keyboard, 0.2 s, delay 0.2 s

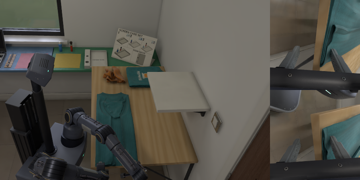R -92 1383 855, -9 70 71, -9 -72 69, 66. L 114 1383 877, -10 71 70, -10 -71 70, 68. Base. Camera 2172, 6 64 76, 100 -9 0

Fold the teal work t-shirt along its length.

R> d1 f1 s7 x1 L> d1 s6 x1
